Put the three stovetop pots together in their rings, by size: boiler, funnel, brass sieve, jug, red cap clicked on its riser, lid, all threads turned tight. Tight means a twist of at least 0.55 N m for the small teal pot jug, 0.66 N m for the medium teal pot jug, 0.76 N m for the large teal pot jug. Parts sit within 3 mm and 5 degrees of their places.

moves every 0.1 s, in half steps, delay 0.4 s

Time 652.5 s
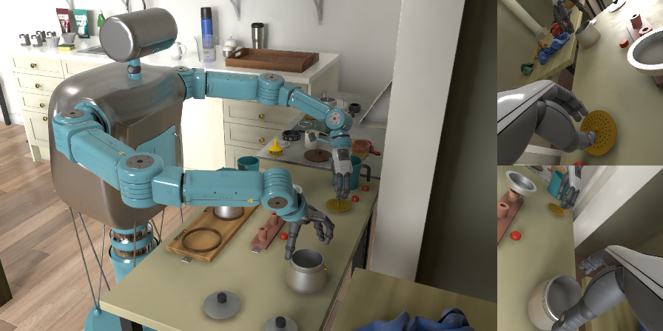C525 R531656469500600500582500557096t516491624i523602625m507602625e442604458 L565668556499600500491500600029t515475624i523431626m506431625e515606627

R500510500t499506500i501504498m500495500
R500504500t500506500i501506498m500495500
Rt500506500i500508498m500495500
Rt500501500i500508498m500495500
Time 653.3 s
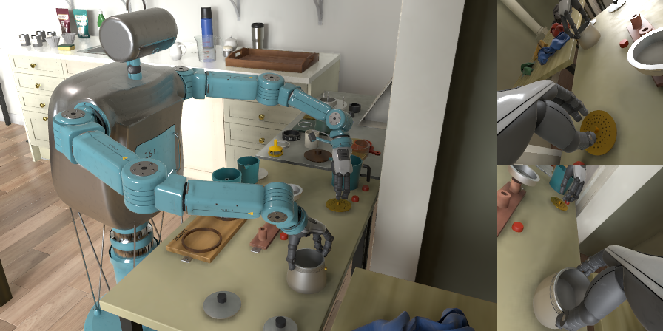C525 R531664469500600500582500557079t515501624i524597627m507594625e443608460 L565668556499600500491500600029t515475624i523431626m506431625e515606627

Rt500519499m500488499
Rt500518499i500494501m500484499
hold
R498492501
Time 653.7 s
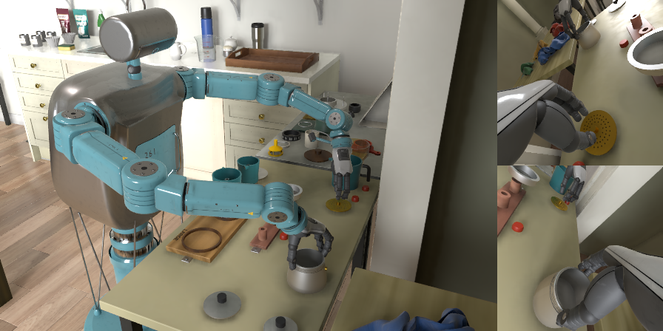C525 R531664469500600500582500557078t515504625i524600626m507594625e443609460 L565668556499600500491500600029t515475624i523431626m506431625e515606627

R496476502
R481462511499496498500
R454458528499492498500e454472453
R428464540500492500500e436472444
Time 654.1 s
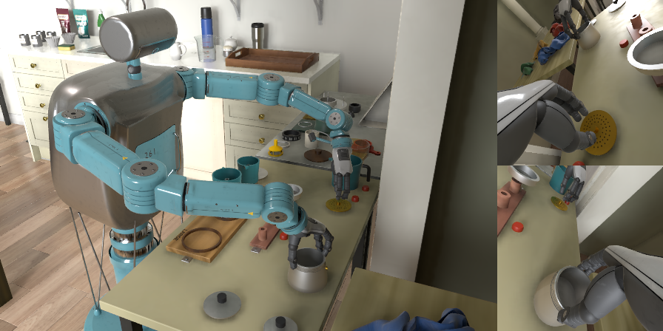C525 R531664469500600500582500557074t516506625i524596627m507595625e443609460 L566669556499600500491500600029t515475624i523431626m506431625e515606627

R416476546501490502500e431478448
R411486551501490502500e433486456
R409492551503490501500e434490463
R407492552502490499500e436490468
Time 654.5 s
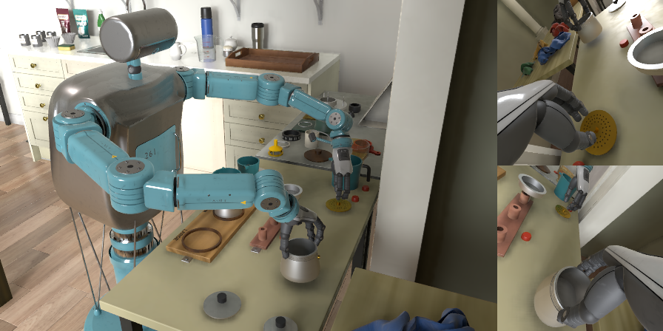C525 R524657473500600499580500560074t516506625i524596627m507594625e437605454 L566669556499600500491500600029t515475624i523431626m506431625e515606627

R407492552500490500500e442490474
R410494553501490502500e446492479
R412492552503490501500e450494484
R409494551501490502500t499519499e451496485
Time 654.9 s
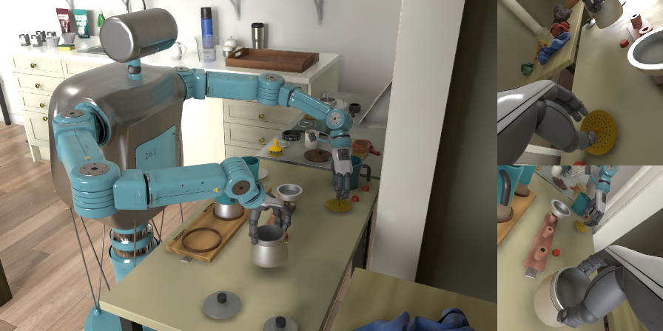C525 R505655483500600500575500566074t516506625i524596627m507594625e423601444 L566668556499600500491500600029t515475624i523431626m506431625e515606627

R409496551501490502500e455496488
R413498550501490502500e458496491
R418500547501490502500e463498493
R434502538500492500500
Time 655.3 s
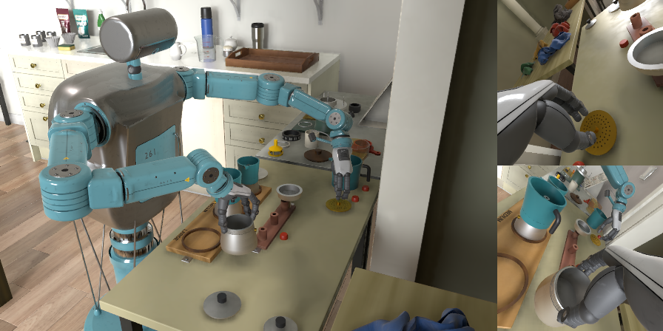C525 R486653495501600500571500571074t516506625i524596627m507594625e411600439 L566669556499600500491500600029t515475624i523431626m506431625e515606627

R455508526
R476508516501498502500
R492504506
hold
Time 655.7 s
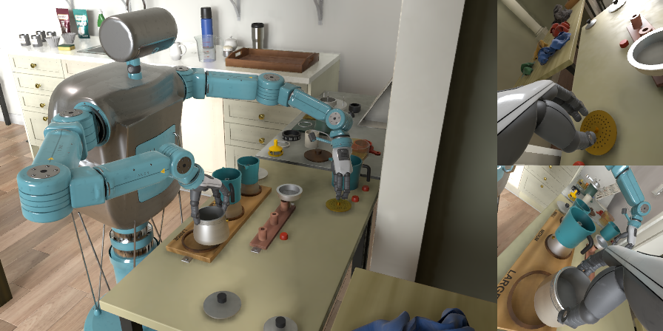C525 R468653505500600499565500576074t515506625i524596627m507594625e402599437 L565668556499600500491500600029t515475624i523431626m506431625e515606626

hold
R497504499502500499500
R496510495
R496512495
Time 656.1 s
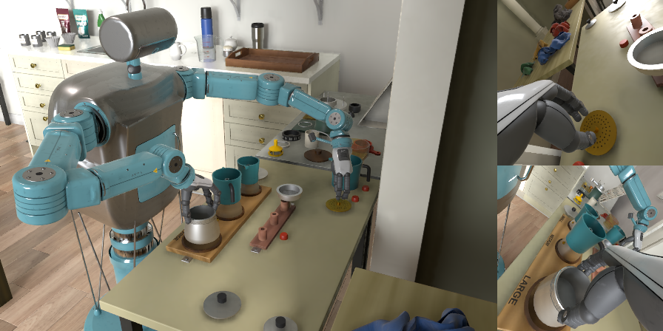C525 R463655507500600500564500576074t515506625i524596627m507594625e399600437 L566669556499600500491500600029t515475624i523431626m506431625e515606626

R499510498
R500508500
R501506502
R500510500
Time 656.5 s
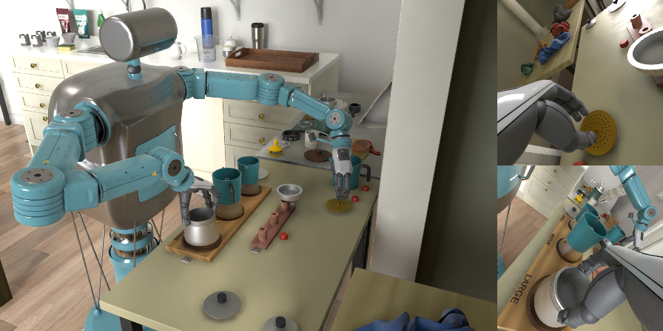C525 R463656507500600500564500576074t515506625i524596627m507594625e398601437 L565668556499600500491500600029t515475624i523431626m506431625e515606627

R500512500
R500508500
hold
hold
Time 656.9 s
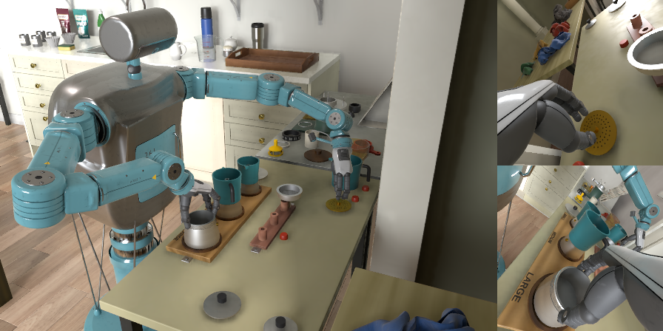C525 R463659507500600500564500577074t515506625i524596627m507594625e398602437 L566669556499600500491500600029t515475624i523431626m506431625e515606627

Rt500509500i499498501m500492500
Rt501500500i500499500m500499500
Rt500499500i500501500m500501500
Rt500499500i500502500m500502500
Rt500499500i500503499m500502500
R500498500t500498500m500503500
R500484500t500496500i500502499m500504500
R500466500i500504499m500502500
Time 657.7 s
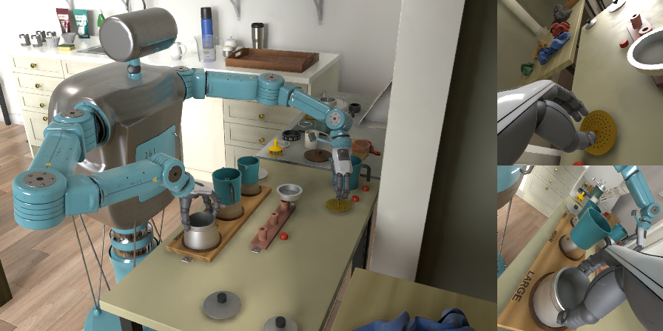C525 R463660507500600500564500577077t515504624i524596627m506595625e398602437 L565669556499600500491500600029t515475624i523431626m506431625e515606626

R504440503t500491500i500508498m500502500
R510422506t500493500
R527416520i500506498e538456506
R547420533i500502499
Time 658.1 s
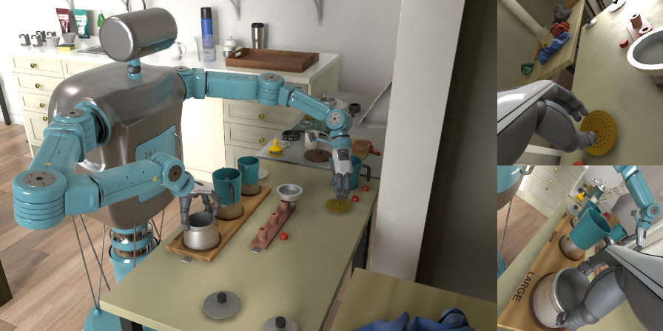C525 R463659507500600500564500576081t515502624i524596627m507599625e398602437 L565669556499600500491500600029t515475624i523431626m506431625e515606626

R566440546i500501500
R579464556i500499500
R585482559i500499500
R586492561e595488548
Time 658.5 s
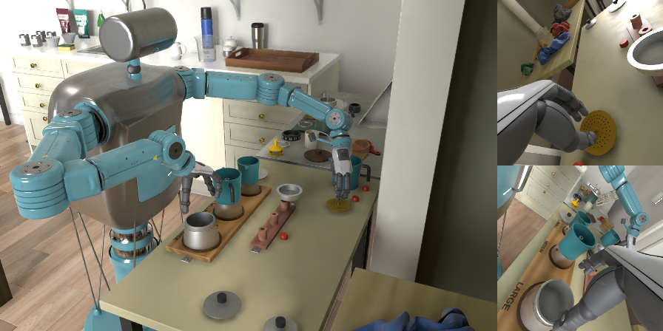C525 R465644509500600500564500577094t515493625i524603625m507600625e401595437 L565668556500600500491500600029t515475624i523431626m506431625e515606626

R586500561e590490555
R588502560e584494560
R588500560e580500566
R588502560e572504568
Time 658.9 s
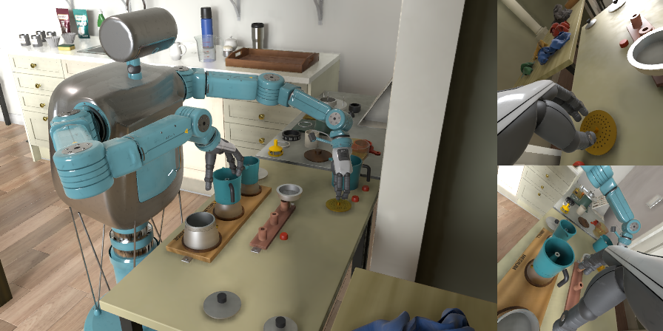C525 R481635520499600500564500577093t515493624i523602625m507600625e422590444 L566669556499600500491500600029t515475624i523431626m506431625e515606626

R588506560e568506574
R586512561e561508578
R582530557
R575548551
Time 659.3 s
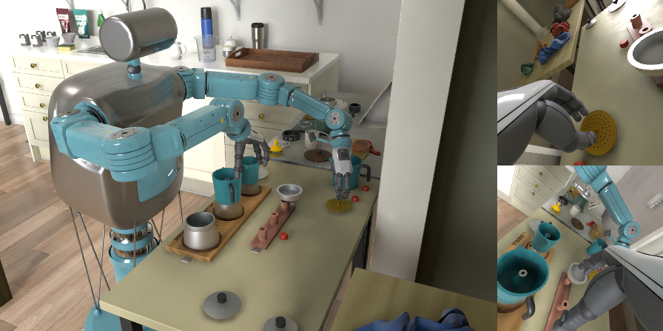C525 R500634533499600500564500577093t515493624i523601626m507600625e441588457 L565668556500600500491500600029t515475624i523431626m506431625e515606627

R557570537
R537580522
R518570509
R508548503
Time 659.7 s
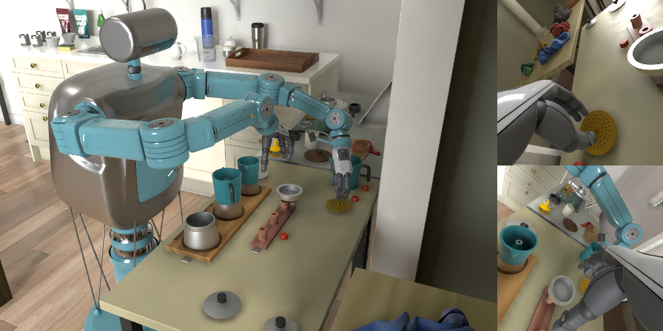C525 R518637546499600500564500577093t515493624i523601626m507600625e454590474 L566668556500600500491500600029t515475624i523431626m506431625e515606627

R502524499
hold
R499502498
hold
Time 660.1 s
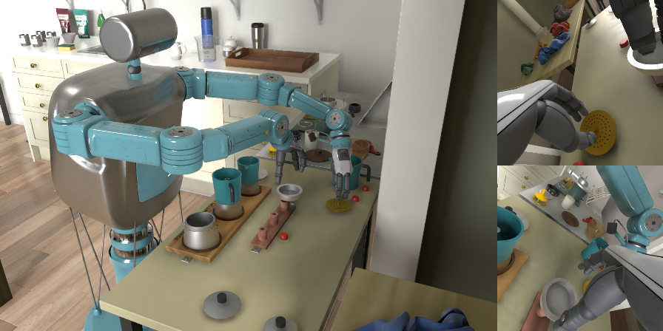C525 R526651552499600500564500577093t515493624i523601626m507600625e459600484 L566669556499600500491500600029t515475624i523431626m506431625e515606627

hold
hold
R501506502
R501516502t500502500i500498500m500498500
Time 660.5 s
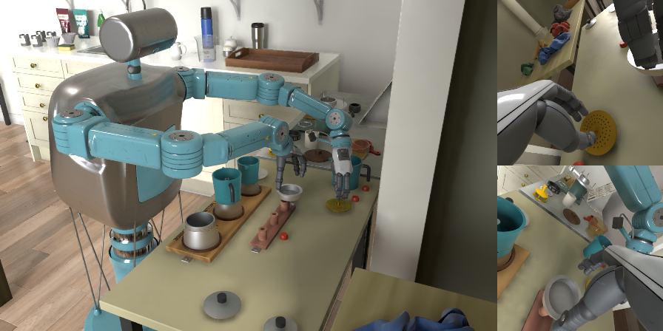C525 R526654552500600500564500577093t515493624i523601626m507600625e459602484 L565668556500600500491500600029t515475624i523431626m506431625e515606627

R501530502i501500500m500499500e502508504
R500538500t500506501i500498500m500497500
R500528500t500502500i500497500m500497500
R500516500t500503500i500498500m500498500
Rt500499500m500499500
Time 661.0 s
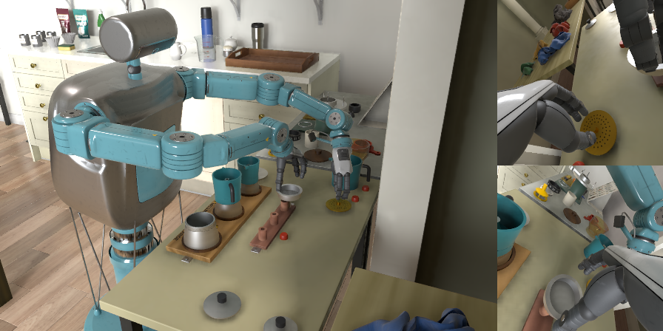C525 R527656552500600500564500576092t515494625i523600626m507600625e459603484 L565669556499600500491500600029t515475624i523431626m506431625e515606627

R500504500t500503500i500497500m500495500
hold
Rm500495500
Rt500502500i500497500m500497500
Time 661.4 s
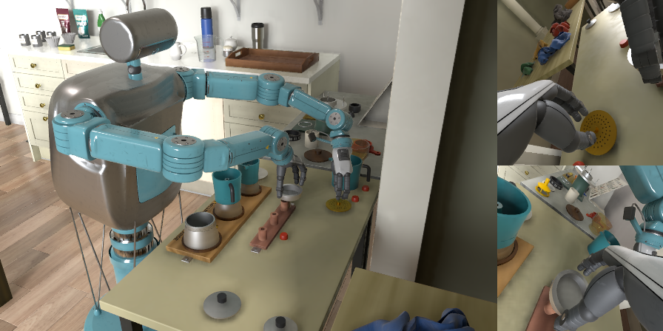C525 R527662552500600500564500577084t515498625i524597626m507597625e459605485 L566668556499600500491500600029t515475624i523431626m506431625e515606627

Rt500502500i500497500
hold
Rt499500500i500501500
Rt500504500i500499500m500497500
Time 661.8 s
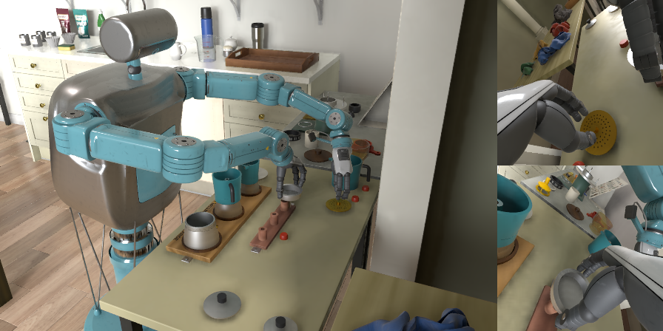C525 R527662552500600500564500577077t515500625i523594626m506592625e459605485 L566668556499600500491500600029t515475624i523431626m506431625e515606627

Rt500506500m500496499
Rt500507500i500498500
Rt500507500i500497500m500495499
Rm500494500
Ri500496500
Rt500507500i500497500
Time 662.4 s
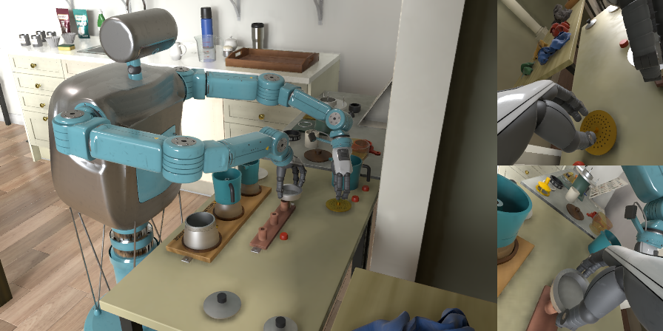C525 R527662552500600500564500577075t515502625i523592626m506591625e459605485 L565669556499600500491500600029t515475624i523431626m506431625e515606627

hold
hold
R500484500
R500468500t500507501i500498500m500496500
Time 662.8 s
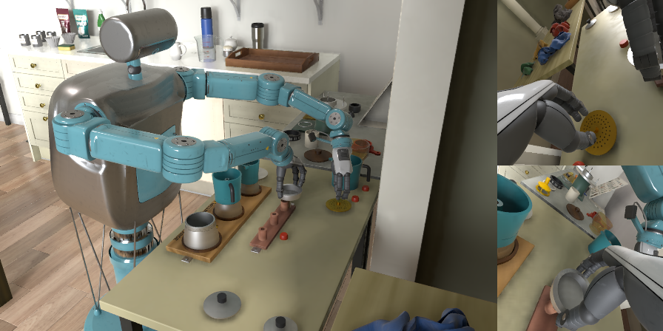C525 R527662552500600500564500577074t515502624i524591626m506590625e459605485 L565669556499600500491500600029t515475624i523431626m506431625e515606627

R500454500t500506501i500499500
R500444500
R499436498t500507501
R496426497t500508501i500498501m500495500e498456496
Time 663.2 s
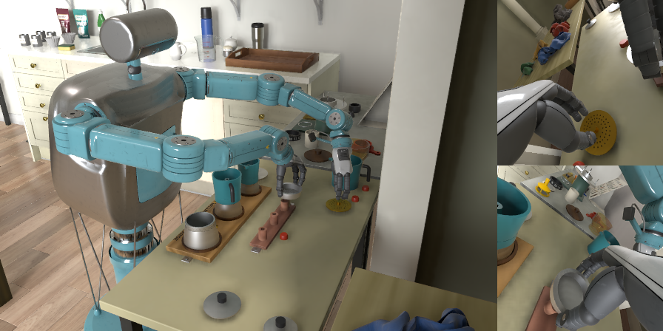C525 R527660552500600500564500576074t515502624i524591625m506590625e459605485 L566669556499600500491500600029t515475624i523431626m506431625e515606627

R487414491e491446486
R472404482t500508500i500497500
R451416466
R433436452
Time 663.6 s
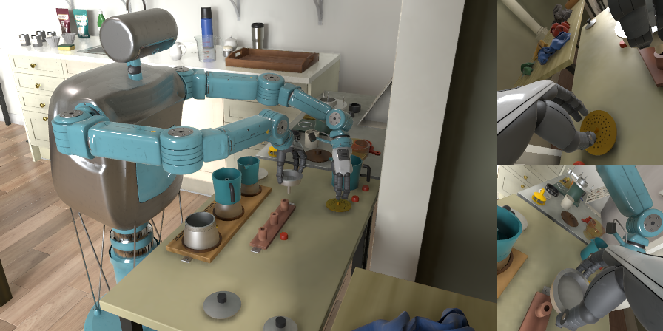C525 R527648552500600500564500577074t515502625i524591625m506590625e459599484 L566669556499600500491500600029t515475624i523431626m506431625e515606627

R420462443 L500500500
R411482438e437484417
R408494435e429488419
R408500435
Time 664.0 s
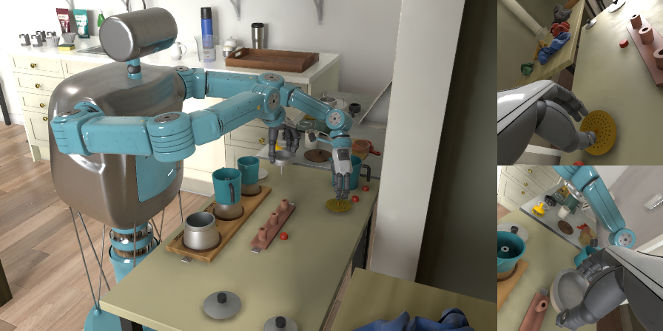C525 R519630547501600500564499576074t515502625i524591625m506590625e456588477 L565669556499600500491500600029t515475624i523431626m506431625e515606626

R408502435
R408502435
R408504435
R410506436e399512446
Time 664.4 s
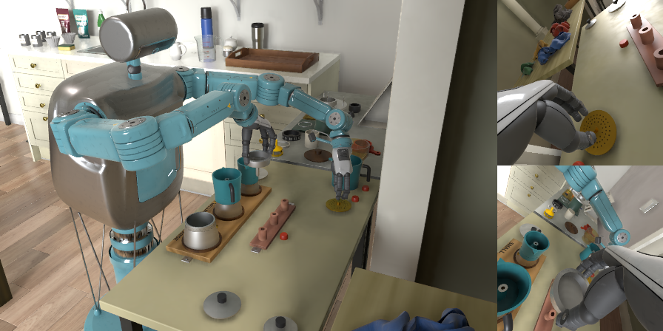C525 R500626533501600500565499576074t515502624i524591625m506590625e442584460 L565669556499600500491500600029t515475624i523431626m506431625e515606627

R410516436e395516454
R415530441e394524463
R435556455e416532476
R458580471
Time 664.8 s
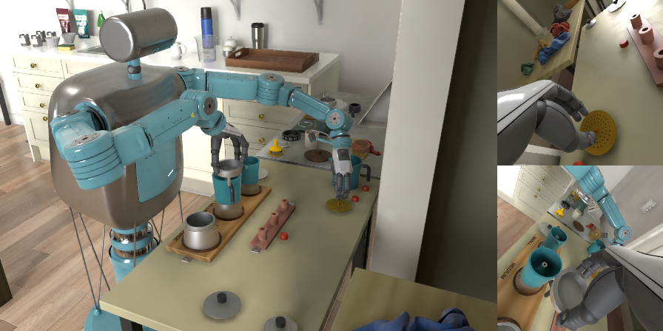C525 R481626520501600500565499576074t515502624i524591625m506590625e424586446 L565669556499600500491500600029t515475624i523431626m506431625e515606627

R482586486
R496578495
R498562501
R500546500
